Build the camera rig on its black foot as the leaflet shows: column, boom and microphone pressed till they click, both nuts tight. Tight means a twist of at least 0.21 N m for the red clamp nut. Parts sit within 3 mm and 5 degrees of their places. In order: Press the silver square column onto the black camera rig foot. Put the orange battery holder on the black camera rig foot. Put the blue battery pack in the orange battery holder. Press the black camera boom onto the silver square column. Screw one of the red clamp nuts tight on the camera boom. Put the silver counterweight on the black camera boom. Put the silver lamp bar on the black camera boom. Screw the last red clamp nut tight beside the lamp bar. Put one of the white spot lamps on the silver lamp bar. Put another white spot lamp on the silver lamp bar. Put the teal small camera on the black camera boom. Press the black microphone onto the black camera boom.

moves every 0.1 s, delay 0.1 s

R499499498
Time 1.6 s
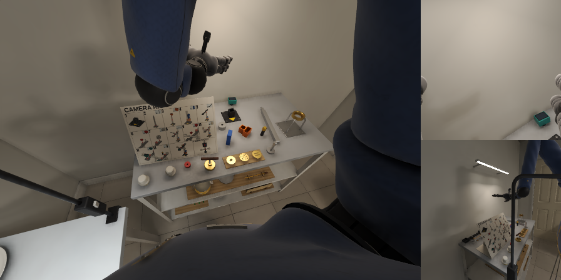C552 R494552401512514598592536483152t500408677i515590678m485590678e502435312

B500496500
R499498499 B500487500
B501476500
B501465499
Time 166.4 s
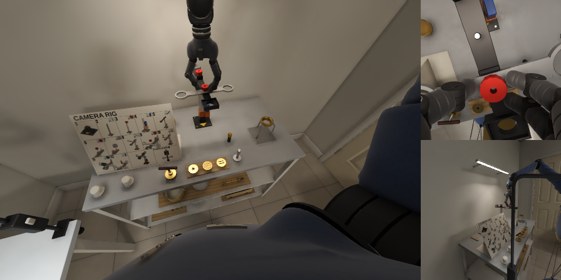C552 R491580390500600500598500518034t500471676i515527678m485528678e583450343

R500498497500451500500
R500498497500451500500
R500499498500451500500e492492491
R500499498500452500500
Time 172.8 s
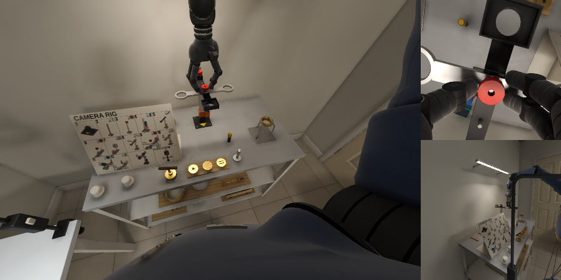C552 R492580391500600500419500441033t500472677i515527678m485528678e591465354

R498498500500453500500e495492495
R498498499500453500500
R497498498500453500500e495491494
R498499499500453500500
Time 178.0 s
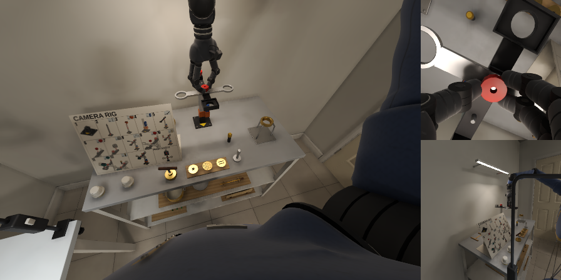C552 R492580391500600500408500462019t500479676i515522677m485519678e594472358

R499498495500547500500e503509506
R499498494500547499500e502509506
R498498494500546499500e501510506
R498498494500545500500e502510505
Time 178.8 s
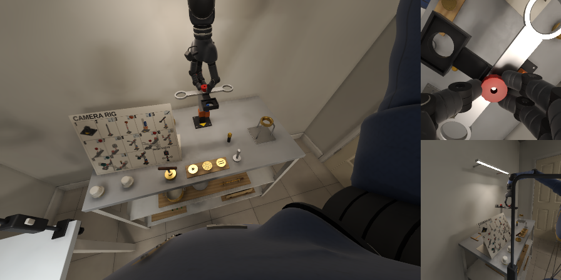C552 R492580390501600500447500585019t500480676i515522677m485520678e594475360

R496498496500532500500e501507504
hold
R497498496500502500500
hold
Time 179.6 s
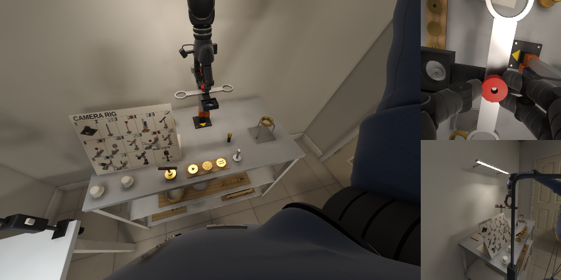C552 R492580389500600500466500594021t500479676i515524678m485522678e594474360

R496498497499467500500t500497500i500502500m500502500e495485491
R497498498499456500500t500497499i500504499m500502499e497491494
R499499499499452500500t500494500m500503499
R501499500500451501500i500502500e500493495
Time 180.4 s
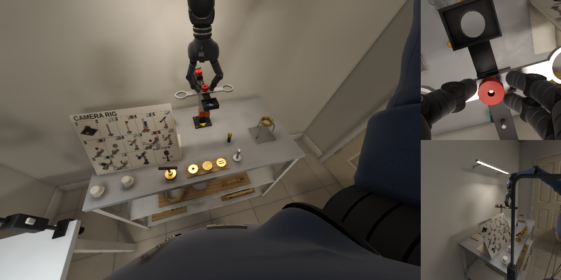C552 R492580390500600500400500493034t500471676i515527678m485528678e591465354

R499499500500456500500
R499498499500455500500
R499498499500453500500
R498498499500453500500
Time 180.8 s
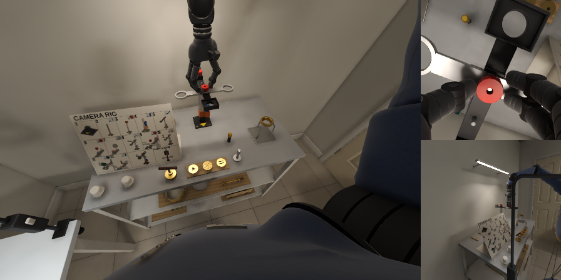C552 R492580390500600500428500431034t500471676i515527678m485528678e590462353

R498499500500453500500e494492495
R498499500500452500500
R498498499500452500500e494491494
R498498498500451500500
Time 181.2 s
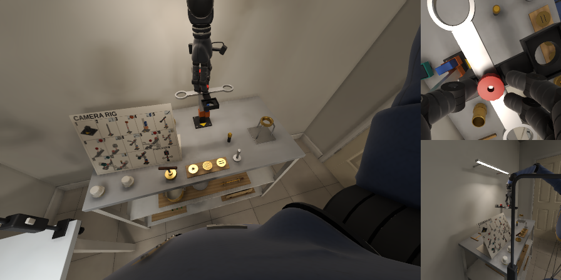C552 R491580391500600500501500400034t500471676i515527678m485528678e587458350

R498498498500451500500e495491493
R499499498500451500500
R498499498500451500500e494490493
R498498498500451500500
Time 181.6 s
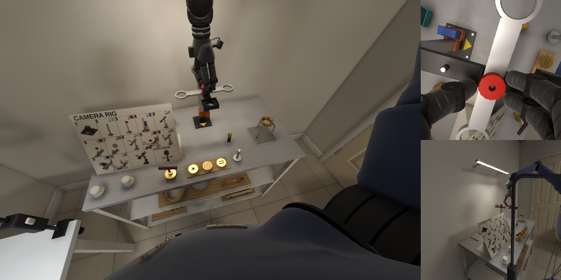C552 R491580391500600500562500422034t500471676i515527678m485528678e584453346

R498497498500451500500e495490492
R499499498500451501500
R499499498500451500500e494491492
R499498498500451500500
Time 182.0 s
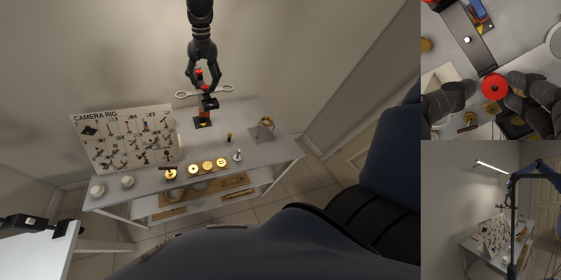C552 R490580390500600501600500494034t500471676i515528678m485528678e581449342

R499498497499451500500e493490491
R500498497499451500500
R500499497500451500500
R500499498500451500500e492490491
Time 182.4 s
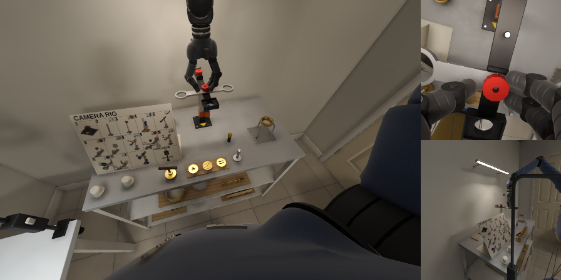C552 R490580390500600500583500556034t500471676i515528678m485528678e578444338

R501498498500451500500
R500498498500451500500
R500498498500454500500e491491492
R500499499499472500500
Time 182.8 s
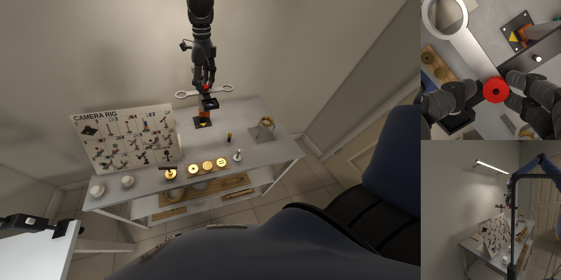C552 R491580389500600500524500597034t500471676i515528678m485528678e573439333

R500499499500490500500
R500499499
hold
hold
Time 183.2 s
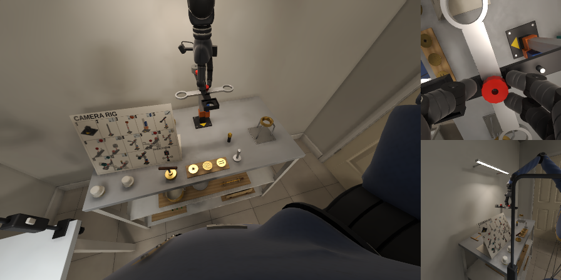C552 R491580389500600500515500599034t500471676i515528678m485528678e573439333

hold
R499499499500502500500t500504500i500495500m500495500
R499499500500503500500e507509509
R499499500500504500500t500504500i500495500m500499500e510512512
R499499499500508500500t500504500i500495500m500501500e513515515
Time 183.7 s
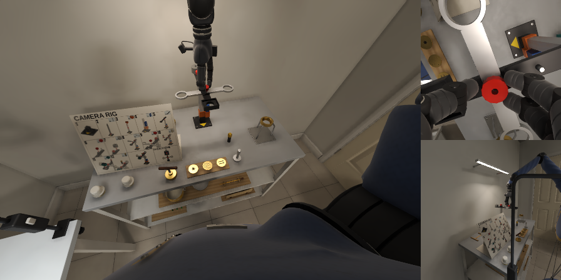C552 R491580390500600500518500598028t500475676i515524678m485526678e576441335

R498499498500523500500t500504500i500495500e525531529
R498499499500539500500t500504501i500501500e527537534
R499500500500546500500t500504501
R498500499500547499500t500503499i500496499m500496499
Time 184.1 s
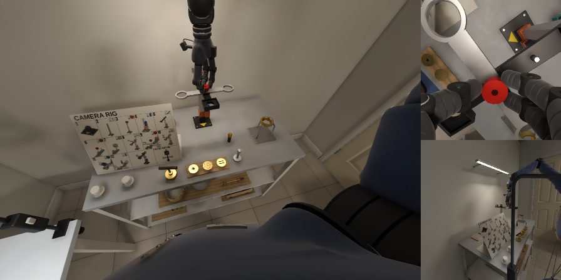C552 R491580390499600500557501582024t500478677i515522678m485527678e585452345

R498499499500547499500t500514494i500486496m500488496
R499499500500547500500t500523489i500479493m500481494e505512509
R499499500500547500500t500525487i500477491m500480493
R500499499500547500500t500525488i500477491
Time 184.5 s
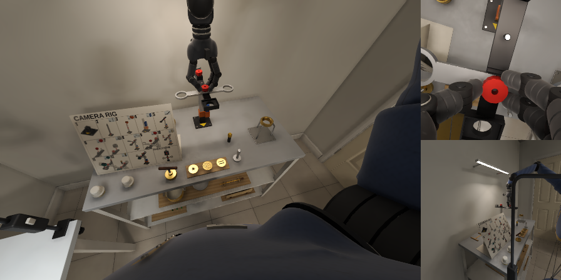C552 R491580391499600500597501525020t500480676i515521678m485524677e587457349

R499499499500547500500e505512509
R500498499500545499500t500525488
R500498498500538499500
R500499498501530500500
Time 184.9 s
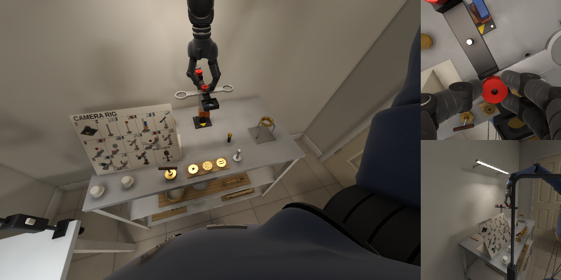C552 R491580391500600500588500452020t500480676i515521678m485523677e589462352

R500498498501527500500e503506504
R500498497500526500500
R499499497500526500500
R499498497500526500500
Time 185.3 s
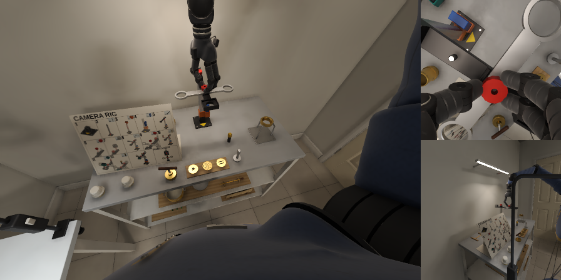C552 R491580391500600500565501424020t500480676i515521678m485523677e590464354

R499498497500526500500e502506504
R499498497500526500500
R499498497500525500500e501501501
R499498497500525500500e500498499
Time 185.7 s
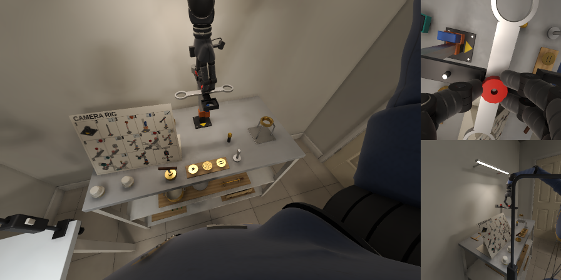C552 R492580391500600500526500403020t500480676i515520678m485523677e591465354

R499498497500526500500
R499498497500526500500
R499498497500526500500e502506503
R499498496500526500500
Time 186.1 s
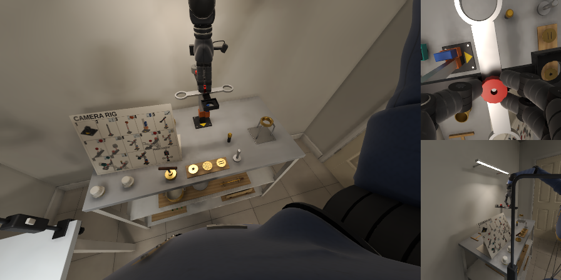C552 R492580391500600500491500400020t500480676i515520678m485523677e592467355

R498498496500526500500
R498498497500526500500
R499498497500526500500e501504503
R498498496500525500500
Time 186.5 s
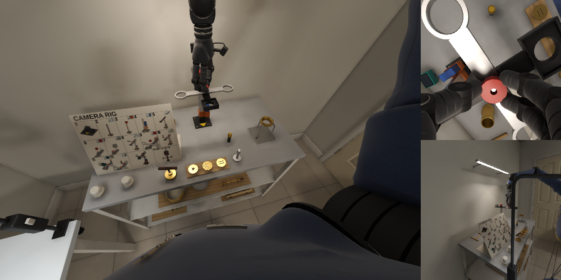C552 R492580391500600500453500412020t500479676i515520678m485523677e593469356

R498498496501525500500
R498498497500526500500e501505503
R498498497500526500500e497494496
R498498496500526500500e496491494
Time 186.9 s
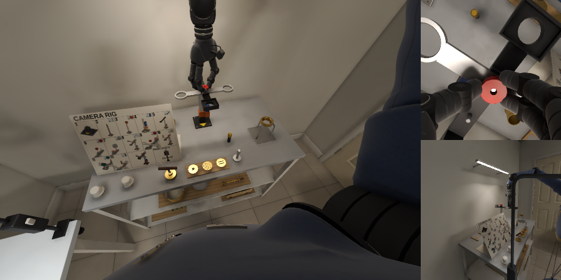C552 R492580391500600500419500441020t500479676i515519678m485522677e593468356

R498498496500526500500e499498499
R498498497500526500500e502504503
R498498497500526500500
R498498497500526500500
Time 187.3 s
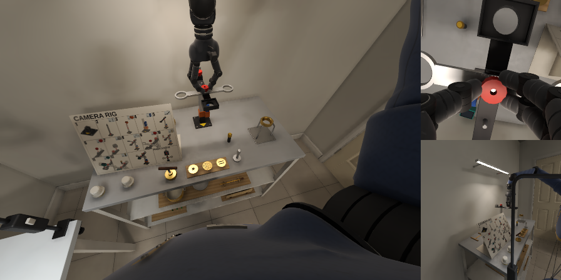C552 R493580390500600500404500472019t500479676i515519678m485523677e593468356

R498498497500525500500t500527487i500480492m500483494
R498498497500525500500e501505503
R497498497500526500500e499499499
R497498497501526500500e496491494
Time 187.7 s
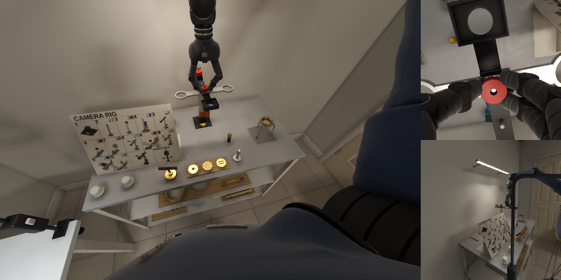C552 R492580390500600500401500512019t500479676i515519678m485523677e593470357

R498498497501526500500e497493495
R498498497500526500500
R498498497500526500500
R498498498500524500500e501505504
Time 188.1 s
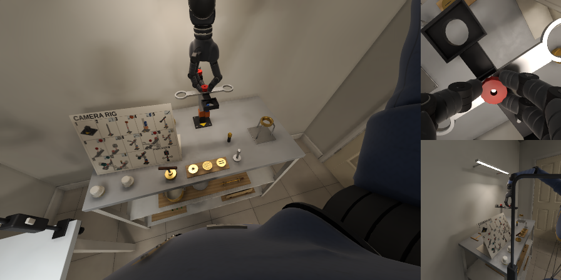C552 R492580390500600500416500554019t500479676i515519678m485523677e593469356

R498498498500515500500
hold
R498498498t500525489i500482493m500485495
Rt500527487i500480492m500483494
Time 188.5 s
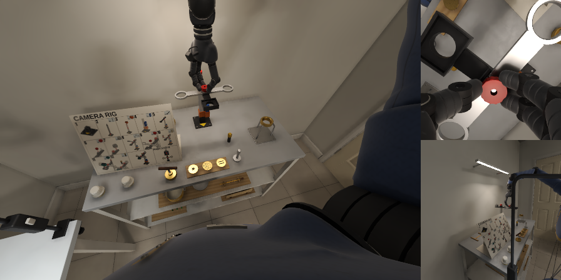C552 R492580390500600500424500565019t500479676i515519678m485523677e593469356

Rt500521491i500485494m500487496
Rt500507498i500495499m500495499
R498498499500497499500t500499500i500501500m500501500
R499498499500481499500t500498500i500502500m500502500
R499499499499463500500t500498500i500503500m500503500e498495496
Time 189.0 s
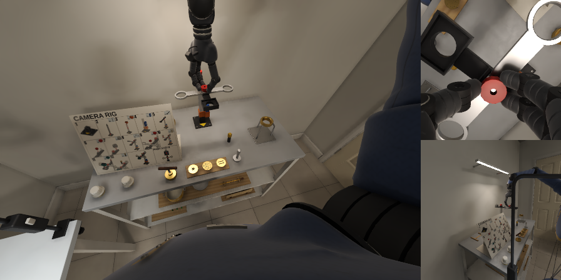C552 R492580390500600500417500556024t500476677i515521678m485525678e592468356

R499499499499454500500t500497500i500504500m500504500
R500498500500453500500t500495500i500505500m500504500e497492495
R500499501500453500500t500495500i500504500m500501500
R499498500500452500500m500499500e497492495
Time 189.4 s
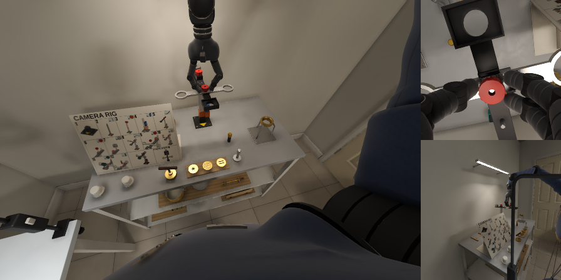C552 R492580390501600500401500488033t500471677i515526678m485529678e591464354

R498498500500451500500t500499500
R498498500500451500500e496491494
R499499500500455500500t500501500
R499498499500472500500
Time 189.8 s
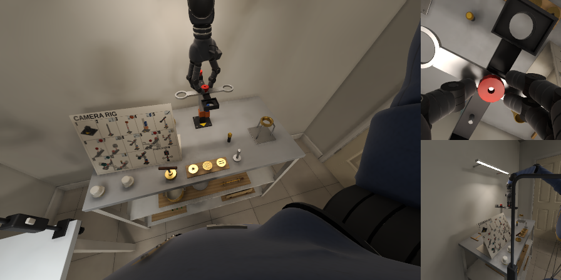C552 R492580391500600500433500425034t500470677i515527678m485527678e589460351

hold
R499499499500499500500
hold
Rt500505500i500495500m500496500
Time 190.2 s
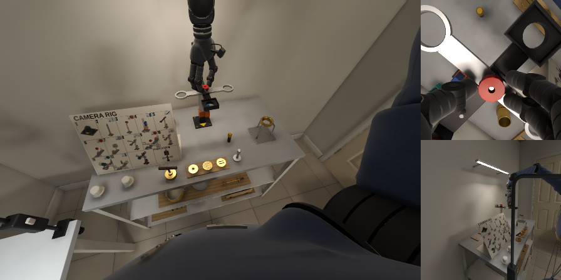C552 R492580391500600500440500420033t500471677i515527678m485527678e588460351

R499499498500501500500i500494500m500495500
R499499498500503500500t500506500i500494500
R500499498500505500500t500501500i500494500m500495500
R499499498500507500500i500494499m500495500e501501501
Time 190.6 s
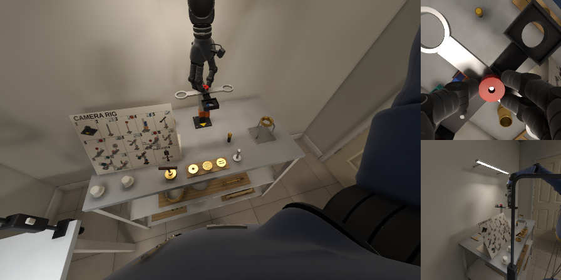C552 R492580391500600500437500423025t500475677i515521679m485522678e589460351

R499499498501514500500t500500499i500499499m500495500
R499499498501522500500t500508497i500496498m500497499
R500499499500526500500t500519493i500488496m500491496
R500498499500526500500t500527489i500481493m500484493e502506504
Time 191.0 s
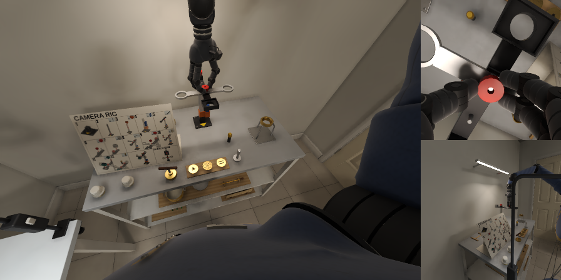C552 R492580391500600500417500444021t500476676i515519678m485520678e590462352

R499498498500526500500t500528488i500479492m500481492
R499498498500526500500
R499498498500525500500e502506504
R499498498501525499500m500481492
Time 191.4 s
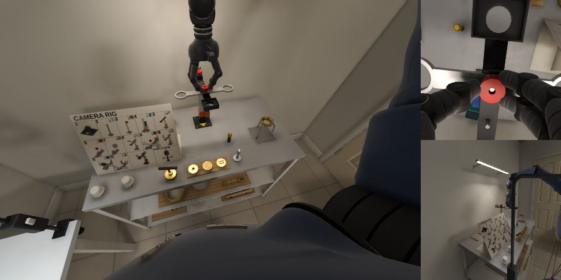C552 R492580391500600500401500485019t500477676i515518678m485520678e591464353

R499498498501526499500
R499498498500526500500
R499498498500526500500e503506504
R499498498501525500500
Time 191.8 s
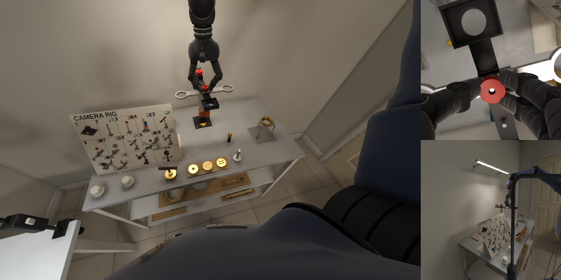C552 R492580390500600500402500519019t500478676i515518678m485520678e592466355

R499499499500492500500
hold
hold
hold
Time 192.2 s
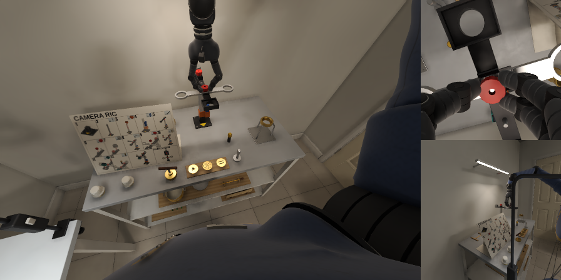C552 R492580391500600500401500513019t500478676i515518678m485520677e592467355

hold
R499498498500508500500
R499498498500516500500
R499499499500519500500e501503502
R499498499501518499500t500523490i500484494m500481493
